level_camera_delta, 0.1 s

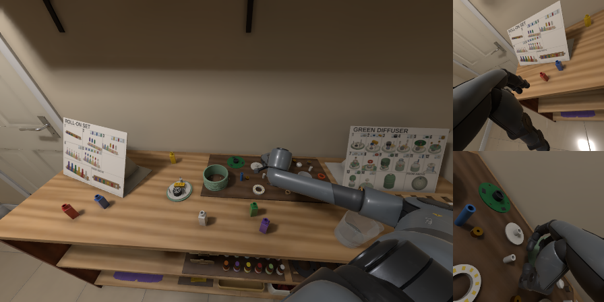R 204 544 539, 22 97 12, -12 -9 99, 11, tips 17 27 107, 26 66 108, 6 44 75, -13 40 67. L -548 321 72, -1 100 -1, 43 -1 -90, 96, tips 17 13 122, 29 -106 123, 6 -107 125, -18 -107 121. Base. Head -25 38. Camera 612, 0 62 79, 100 0 0

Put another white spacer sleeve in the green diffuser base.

R501506500500503502501t500500500i500500500m500500500r500500499 B500500500 E501500
